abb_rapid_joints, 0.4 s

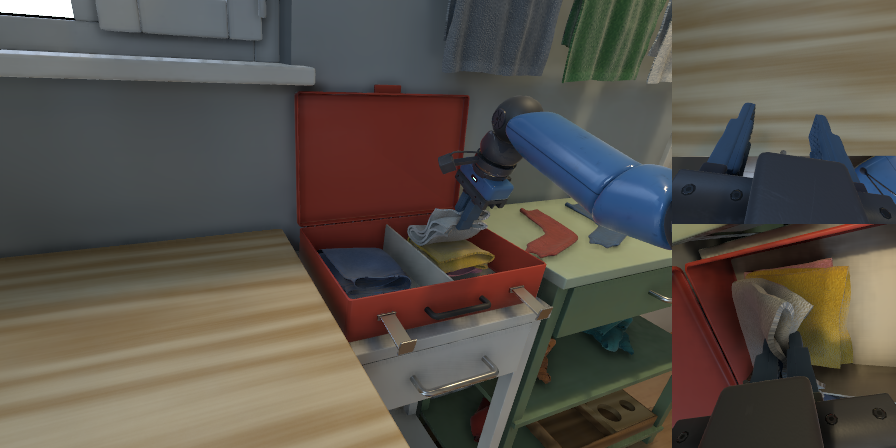R joints 36 39 65 2 -83 84, 611 -596 814, 31 -18 -93, -81 47 -36, 11. L joints 3 -1 133 11 -97 -44, 498 197 880, 56 -16 -81, -62 -73 -29, 55. Torso joints 577. Base. Camera 365 111 1103, 57 -71 -41, -76 -64 5
T_ROB_R: MoveAbsJ [36.4,39.0,65.1,2.4,-83.3,83.6], vmax, fine, tool0;
T_ROB_R: g_MoveTo 11.0;
T_ROB_L: MoveAbsJ [3.4,-0.9,132.7,11.3,-97.3,-43.9], vmax, fine, tool0;
T_ROB_L: g_MoveTo 55.1;
Set_torso [576.6];
Set_base [0.0,0.0,0.0];

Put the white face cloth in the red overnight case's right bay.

T_ROB_R: MoveAbsJ [36.4,38.3,60.9,1.9,-83.6,83.8], vmax, fine, tool0;
T_ROB_R: g_MoveTo 6.5;
